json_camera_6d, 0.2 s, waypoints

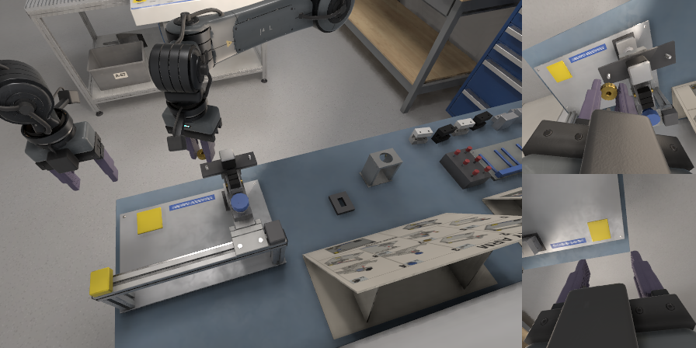R -336 7 558, 2 58 81, -96 24 -15, 63. L -127 -46 604, 1 57 82, 97 21 -16, 25. Base. Camera 1500, -2 -57 -82
{"right": {"position": [-0.336, 0.007, 0.558], "rotation": [0.281, 0.779, -0.560, -0.960, 0.238, -0.151], "gripper": 0.063}, "left": {"position": [-0.127, -0.046, 0.604], "rotation": [0.259, -0.797, 0.545, 0.966, 0.206, -0.156], "gripper": 0.025}, "base": [0.000, 0.000, 0.000]}

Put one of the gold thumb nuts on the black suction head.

{"right": {"position": [-0.336, 0.008, 0.558], "rotation": [0.281, 0.780, -0.559, -0.959, 0.243, -0.143], "gripper": 0.063}, "left": {"position": [-0.129, -0.035, 0.620], "rotation": [0.254, -0.798, 0.547, 0.967, 0.202, -0.155], "gripper": 0.017}, "base": [0.000, 0.000, 0.000]}
